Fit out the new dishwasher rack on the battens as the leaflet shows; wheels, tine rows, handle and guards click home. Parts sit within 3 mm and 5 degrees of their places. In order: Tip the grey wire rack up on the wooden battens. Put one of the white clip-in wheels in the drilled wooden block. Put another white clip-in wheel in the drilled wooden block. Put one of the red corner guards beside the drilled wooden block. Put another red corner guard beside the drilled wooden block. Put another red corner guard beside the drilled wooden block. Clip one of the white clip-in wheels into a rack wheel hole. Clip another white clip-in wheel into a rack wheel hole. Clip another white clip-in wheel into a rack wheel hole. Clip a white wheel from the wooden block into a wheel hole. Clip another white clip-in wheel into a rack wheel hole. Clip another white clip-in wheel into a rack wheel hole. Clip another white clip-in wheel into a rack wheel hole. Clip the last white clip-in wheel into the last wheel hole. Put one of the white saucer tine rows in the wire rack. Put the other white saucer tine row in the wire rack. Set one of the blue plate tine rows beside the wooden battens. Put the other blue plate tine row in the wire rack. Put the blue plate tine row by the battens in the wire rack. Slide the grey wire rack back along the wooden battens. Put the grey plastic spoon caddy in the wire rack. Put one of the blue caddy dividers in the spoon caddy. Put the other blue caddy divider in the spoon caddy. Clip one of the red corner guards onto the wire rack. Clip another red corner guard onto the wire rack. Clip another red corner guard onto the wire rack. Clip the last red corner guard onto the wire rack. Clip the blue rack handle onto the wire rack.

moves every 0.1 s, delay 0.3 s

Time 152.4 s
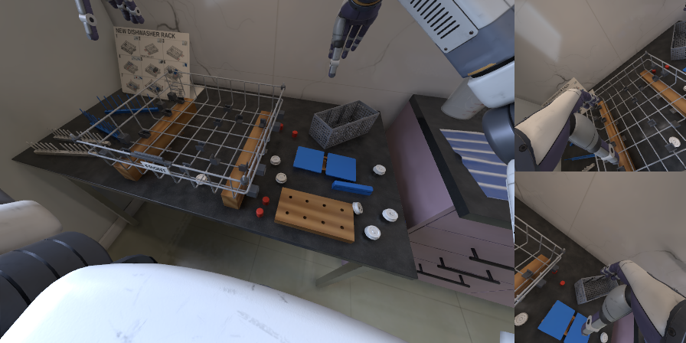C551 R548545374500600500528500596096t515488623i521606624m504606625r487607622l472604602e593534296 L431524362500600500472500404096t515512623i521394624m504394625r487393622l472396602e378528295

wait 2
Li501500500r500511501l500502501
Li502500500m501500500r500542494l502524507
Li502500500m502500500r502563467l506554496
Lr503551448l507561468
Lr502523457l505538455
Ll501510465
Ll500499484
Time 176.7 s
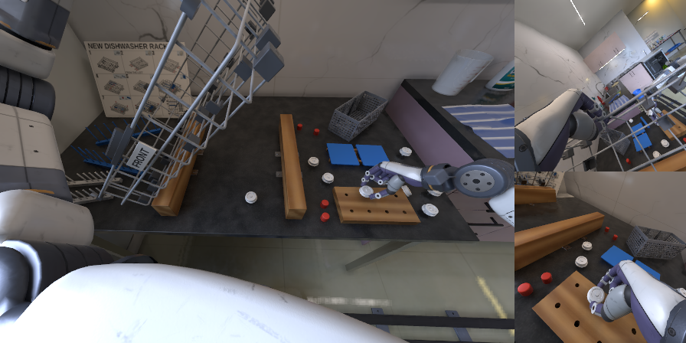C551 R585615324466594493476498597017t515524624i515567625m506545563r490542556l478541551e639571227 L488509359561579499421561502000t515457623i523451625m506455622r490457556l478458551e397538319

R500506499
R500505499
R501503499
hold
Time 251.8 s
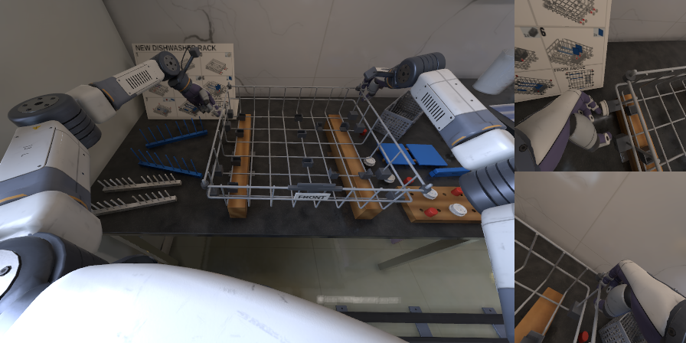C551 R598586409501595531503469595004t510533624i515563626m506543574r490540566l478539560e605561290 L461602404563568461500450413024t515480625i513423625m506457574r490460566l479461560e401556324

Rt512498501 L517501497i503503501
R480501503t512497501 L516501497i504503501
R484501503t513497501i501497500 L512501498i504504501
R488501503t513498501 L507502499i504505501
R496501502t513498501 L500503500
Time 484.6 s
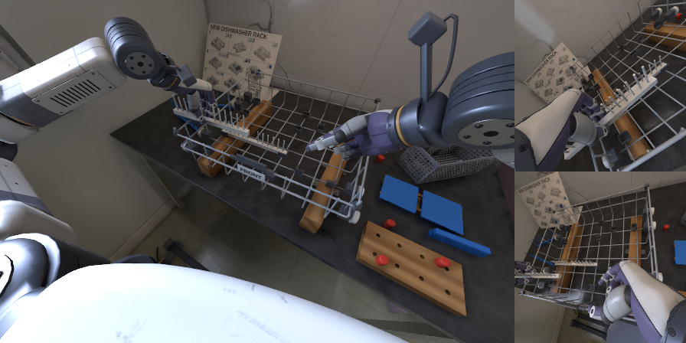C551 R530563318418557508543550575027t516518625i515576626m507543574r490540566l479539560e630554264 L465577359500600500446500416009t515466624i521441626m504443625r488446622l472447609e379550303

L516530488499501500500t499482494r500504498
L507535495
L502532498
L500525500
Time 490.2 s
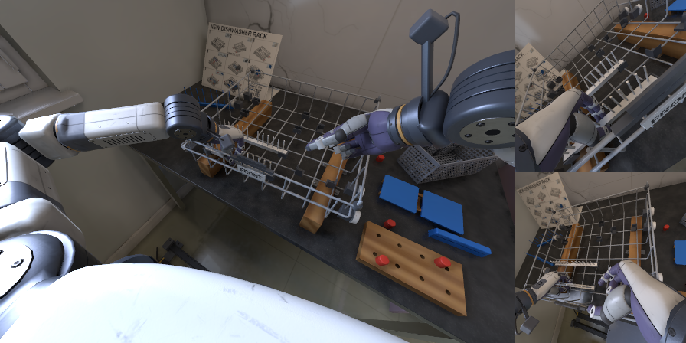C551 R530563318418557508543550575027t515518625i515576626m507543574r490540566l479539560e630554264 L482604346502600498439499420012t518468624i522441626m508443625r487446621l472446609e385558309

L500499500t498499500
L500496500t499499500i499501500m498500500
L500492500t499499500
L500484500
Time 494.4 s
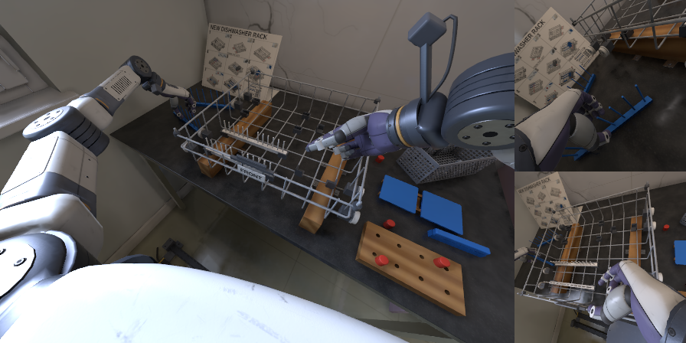C551 R530563318418557508543550575027t516518625i515576626m507543574r490540566l479539560e630554264 L423612417500600500423500436031t515476624i521430625m504430625r487430621l472428609e402563323

L501515499
L500512500
L500509500
L500506500
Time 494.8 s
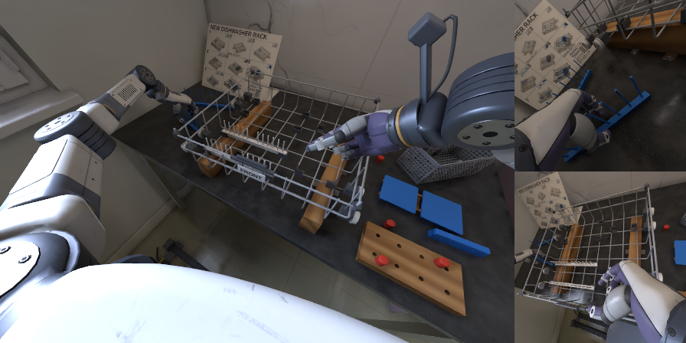C551 R530563318418557508543550575027t516518625i515576626m507543574r490540566l479539560e630554264 L424620417500600500423500436031t515476624i521430625m504430625r487430621l472428609e404566323

L500503500
hold
hold
Lt500496500i500505500m500505500r500504500l501505500
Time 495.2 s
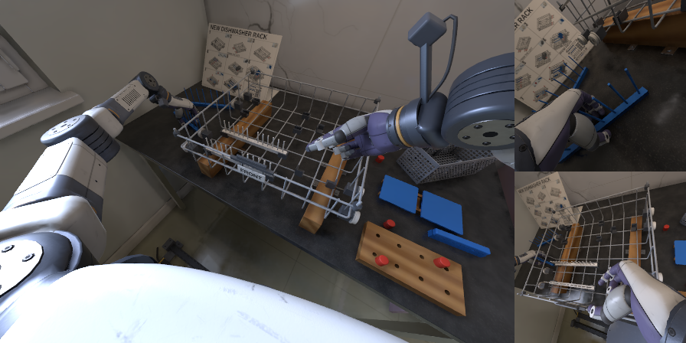C551 R530563318418557508543550575027t516518625i515576626m507543574r490540566l479539560e630554264 L424624417500600499423500436031t515476624i521430625m504430625r487430621l472428609e404568323

hold
Lt500496500i500505500r500504500l500505500
Lt500496500i500505500m500505500r500504500l500505500
Li500505500r500504500l500505500
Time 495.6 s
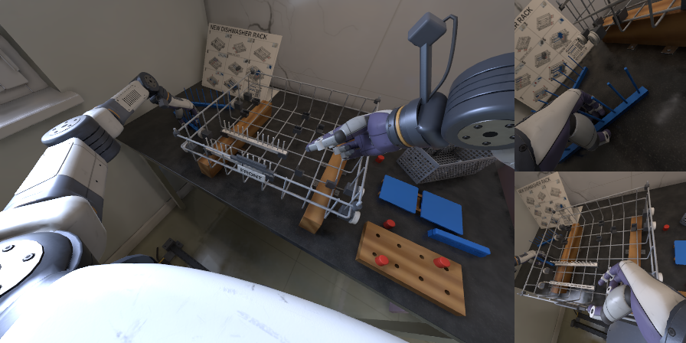C551 R530563318418557508543550575027t516518625i515576626m507543574r490540566l479539560e630554264 L424625417500600500423500436027t515474624i521433625m504432625r487432621l472431609e404568323

Lt500497500i500505500m500505500r500504500l500505500
Lt500497500i500505500m500505500r500504500l500505500
Lt500496500i500505500m500505500r500504500l500505500
Lt500501500i500502500m500505500r500505500l500505500
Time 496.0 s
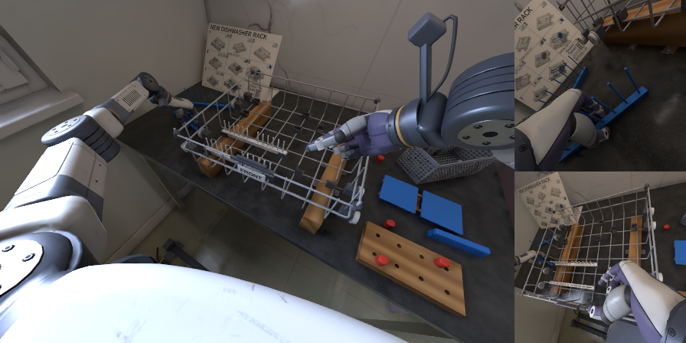C551 R530563318418557508543550575027t516518625i515576626m507543574r490540566l479539560e630554264 L424624417500600500423500436016t515470624i521439625m504438625r487437621l472437609e404568324

Li500500499m500505500r500505500l500505500
Li500500499m500503500r500505500l500505500
Lt500490498i500506498m500500499r500506500
Lt501483496i500509498m500501499
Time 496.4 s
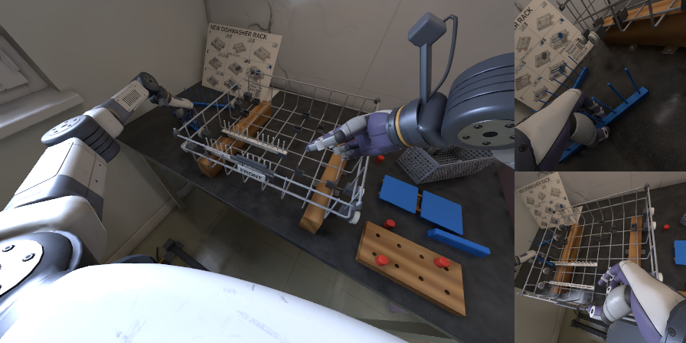C551 R530563318418557508543550575027t516518625i515576626m507543574r490540566l479539560e630554264 L424624417500600500423500436012t515470625i521442626m504444626r487442621l472443609e404568324

Lt502478493i499511497m500503498
Lt501480494m500504498r501504499
Li499512496m500505498
Lr501505498
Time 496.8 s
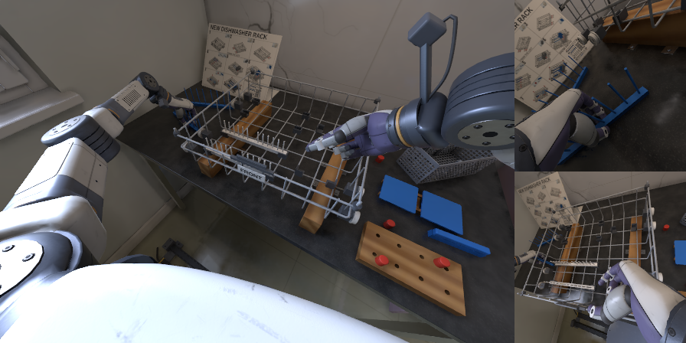C551 R530563318418557508543550575027t516518625i515576626m507543574r490540566l479539560e630554264 L424624417500600500423500436009t516468624i521443626m504444625r487447622l472447609e404568324

hold
Lm500504498
L500500500
L500497500
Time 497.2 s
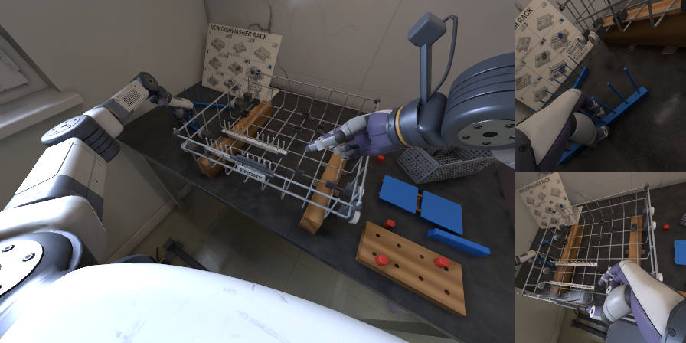C551 R530563318418557508543550575027t516518625i515576626m507543574r490540566l479539560e630554264 L424624417500600500423500436009t515468625i521444626m504445625r487447622l472447609e404568324

L500492500
L501481500
L502470500
L508461500500499500500
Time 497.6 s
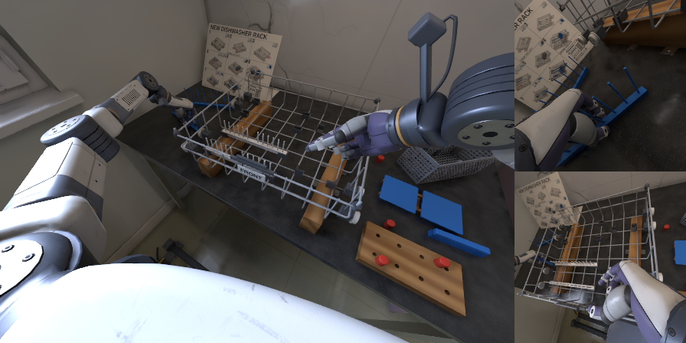C551 R530563318418557508543550575027t516518625i515576626m507543574r490540566l479539560e630554264 L424624417500600499423500436009t516468625i521443626m504445625r487448622l472447609e404568323

L514455500500498500500e494480500
L521453500500498500500e497478502
L525453500500497500500
L528453500500497500500
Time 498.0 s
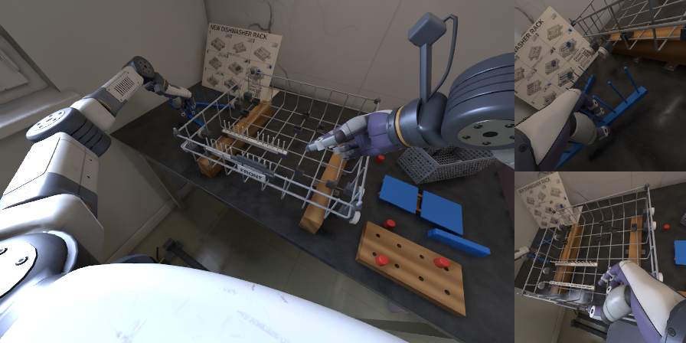C551 R530563318418557508543550575027t516518625i515576626m507543574r490540566l479539560e630554264 L427610417500600500424500435009t516468625i521443626m504445625r487448622l472447609e402563323

L529453500500497500500
L533459501500497500500
L536468501500497500500
L544480501500497500500
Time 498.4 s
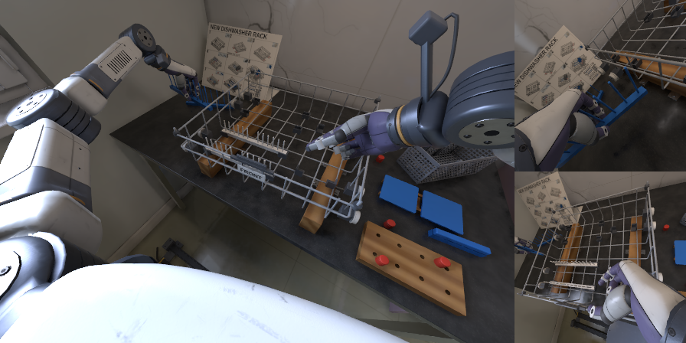C551 R530563318418557508543550575027t516518625i515576626m507543574r490540566l479539560e630554264 L436592417500600500426500433009t516468625i521443626m504445625r487448622l472447609e402554324

L552489500499497500500e520492509
L560496498499497500500t507479493i500509496m500502499e522494509
L560497498500496500500t509478493i500506497r502508497e524496510
L559500499500496499500t511477493i500504499l501501500e528497512
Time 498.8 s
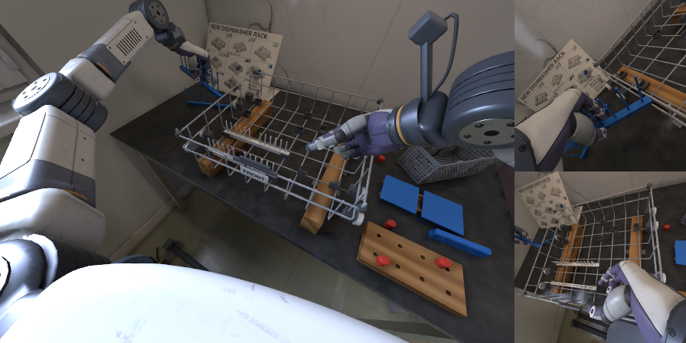C551 R530563318418557508543550575027t516518625i515576626m507543574r490540566l479539560e630554263 L453578418500600500430500428009t510470625i521446625m504445625r486445623l472447609e408549327

L560501499500497499500t514476493i499502500m500501500r502509496l502502499e531496511
L565501496499497499500t513476494i499503499m501503499r501508497e536498510
L570500492499496499500e539498509
L565499494500495499500t523473496r500510496l505504499e540496508
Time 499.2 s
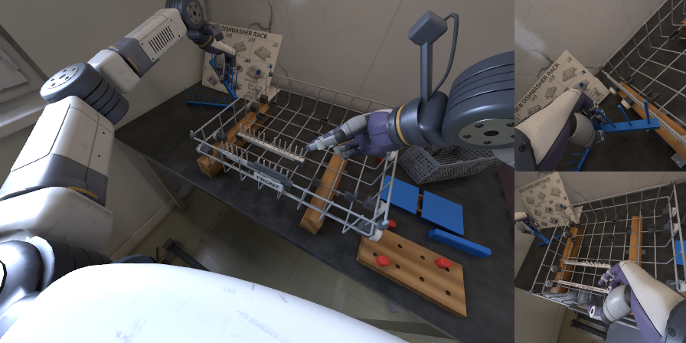C551 R530563318418557508543550575027t516518625i515576626m507543574r490540566l479539560e630554263 L473577419499600500433499425009t503472624i521452623m504446625r487442624l468442611e419546331

L559501499500494499500t523473495i500503499m500503499r500512495e542495505
L558501501500494498500m500503499e548494505
L557503501501495499500t514484496r500505498e548497501
L548509501501496500500t507490497i500502499r500501500e546500499
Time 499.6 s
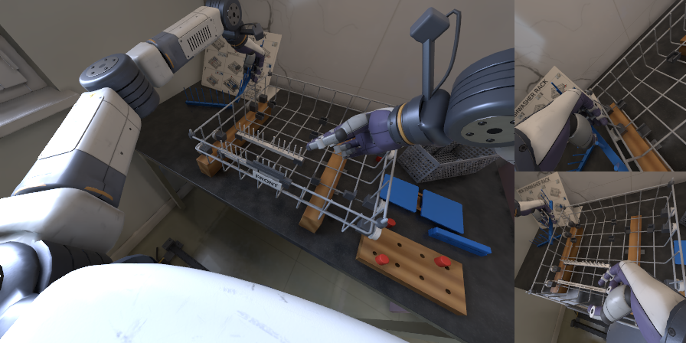C551 R530562318418557509543550575027t516518625i515576626m507543574r490540566l479539560e630553264 L500576419499600499436499423006t487473620i520454622m505449624r488438625l473448609e434544336

L537517501500496500500
L522529501500496500500t505503503i501495503m500503500r500500501
L511537501501497500500t505502503
L503536501
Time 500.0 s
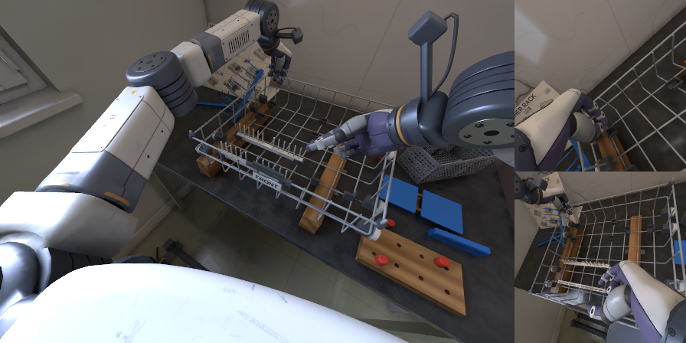C551 R530563318418557508543550575027t516518625i515576626m507543574r490540566l479539560e629554264 L521578419500600500440500420000t510456621i520455622m504446625r488449621l473448609e455543337

L500527500500499499500t505498500i499500500
L500516499t503496499i500502499m500503499
L500506500
hold
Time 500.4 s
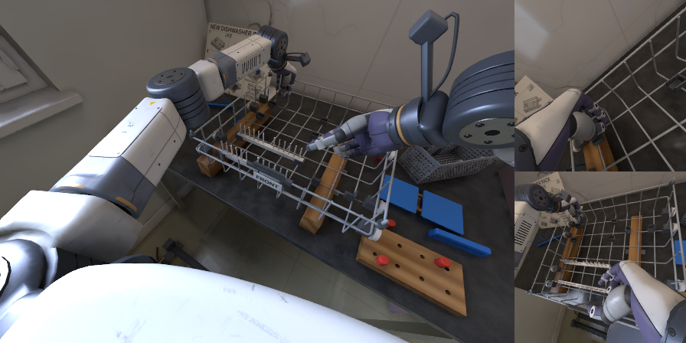C551 R530563318418557508543550575027t516518625i515576626m507543574r490540566l479539560e630554264 L527592419499600500444500417000t512459624i521450625m504448626r487449622l473448609e461549336

L500500500
hold
L499500500t503497499l499499500
L494497501500499500500t503501500i500497501m500498500r500496500l499496501
L487493501500498500500t502510500i500488501m500489500r500490500l497488501
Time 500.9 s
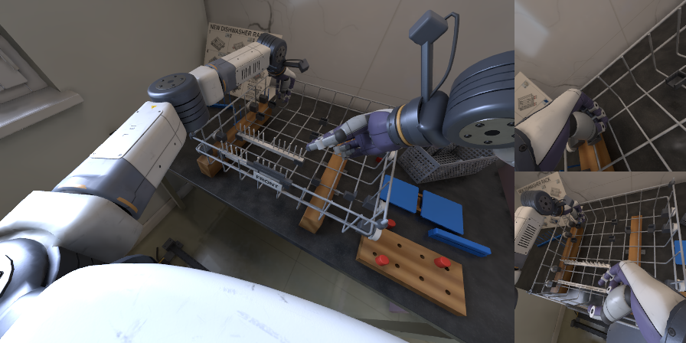C551 R530563318418557508543550575027t516518625i515576626m507543574r490540566l479539560e630554264 L527596419500600500444500417000t513458624i521450625m504448626r487449622l473448609e460552337

L475486501500496500500t502517501i500481501m500486500r500486500l499486500
L465481502500494500500t501516501i500484500m500485500r500490499l501486499
L458478502500493500500t500510500r500490500
L455477502500493500500l501495500
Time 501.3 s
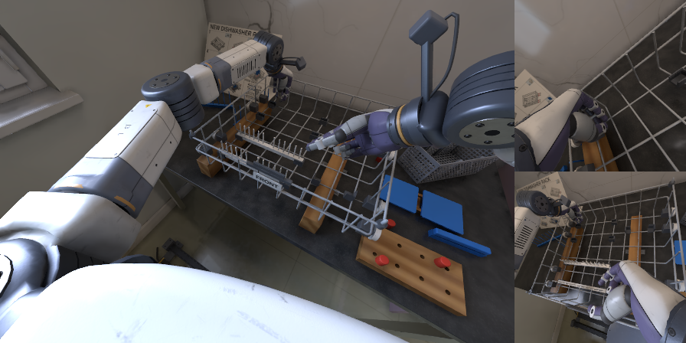C551 R530563318418557508543550575027t516518625i515576626m507543574r490540566l479539560e629554264 L525595419500600500446500416000t514460624i521446626m504445626r487445622l472443610e457551337

L455476503500493500500e464487496
L450476505499492500500l495498501
L449477505499492500500l495499500
L448477505500491500500
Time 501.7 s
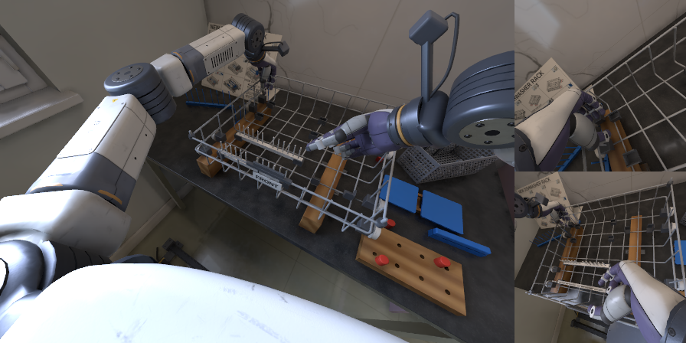C551 R530563318418557508542550575027t516518625i515576626m507543574r490540566l479539560e629554264 L506584420500600501454501411030t515476624i522431626m504431626r488431622l477429609e442548337

L454479503500492500500
L454482502500493501500
L454489502499493501500e475494490
L456495503499494500500l501500500e477496490
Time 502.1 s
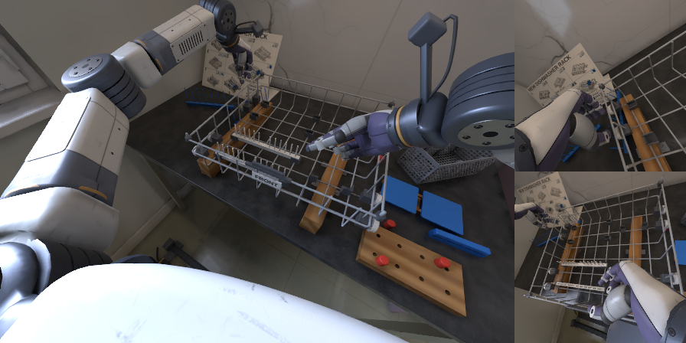C551 R530563318418557508543550575027t516518625i515576626m507543574r490540566l479539560e630554264 L486574421501600500465501406031t515476624i522430626m504430626r488430622l472428609e428543335

L466499503500495500500
L478500502500497500500
L489500500
hold
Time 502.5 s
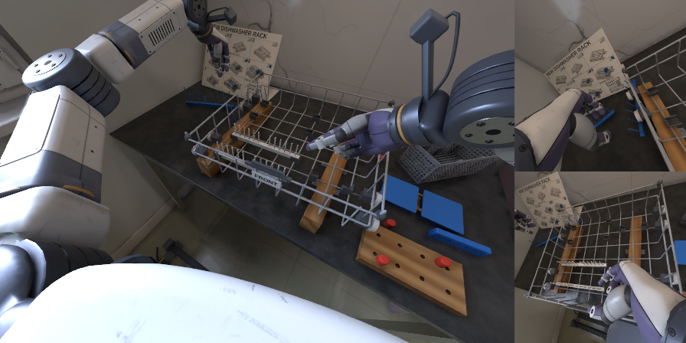C551 R530563318418557508543550575027t516518625i515576626m507543574r490540566l479539560e630553264 L468570422500600500474500404031t515476624i522430626m504430626r488430622l472427609e417540331

L500500500
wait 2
B502507492
B505521478
B509536464
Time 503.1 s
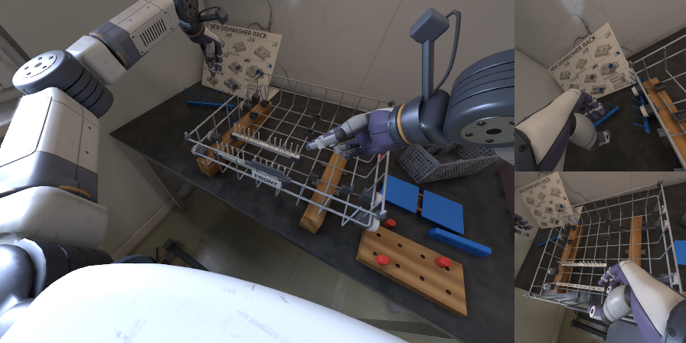C551 R530562318418557508543550575027t516518625i515576626m507543574r490540566l479539560e630553264 L462569422500600500476500403031t515476624i522430626m504430626r488430622l473427609e414541330

B512547453
B511553447
B508553446
B506547452
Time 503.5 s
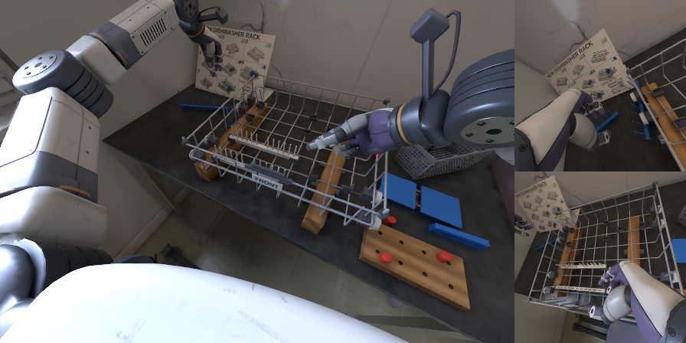C551 R530562319418557509542550575027t515518625i515576626m507543574r490540566l479539560e629553265 L462569422500600500476500403031t515476624i522430626m504430626r488430622l473427609e414541331

B503536463
B500521478
hold
hold
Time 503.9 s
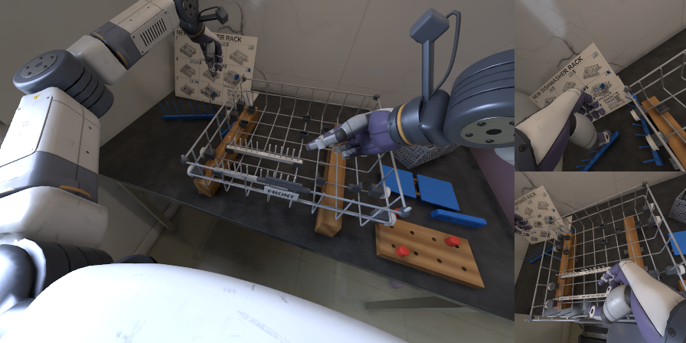C551 R530562318418557509543550575027t516518625i515576626m507543574r490540566l479539560e630553264 L462569422500600500476500403031t515476624i522430626m504430626r488430622l473427609e415540330

hold
hold
hold
hold
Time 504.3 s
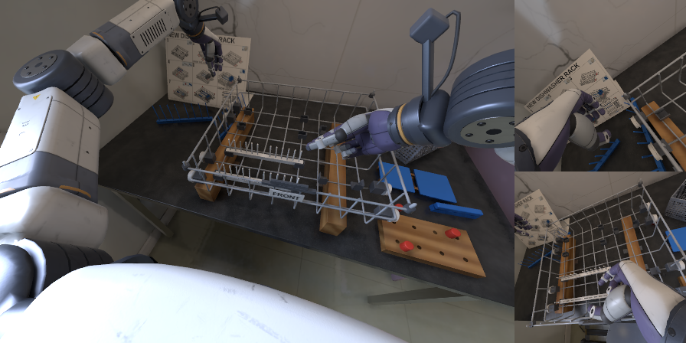C551 R530562318418557509543550575027t516518625i515576626m507543574r490540566l479539560e630553264 L462570422500600500476500403031t515476624i522430626m504430626r488430622l473427609e415540330

hold
hold
L495504500500499500500
L487510501500498500500
